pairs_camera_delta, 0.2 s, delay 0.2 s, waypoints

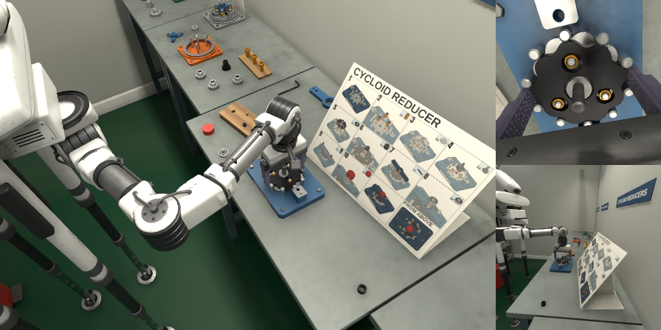R 101 22 1006, 9 63 77, -87 42 -24, 100. Base. Camera 846, -9 -63 -77

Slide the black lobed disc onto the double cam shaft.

position x=-1 y=+0 z=+0 rotation rx=+0.2 ry=-0.1 rz=+0.7 grip=+5 | base forward=+0 left=+1 turn_left=+0.0
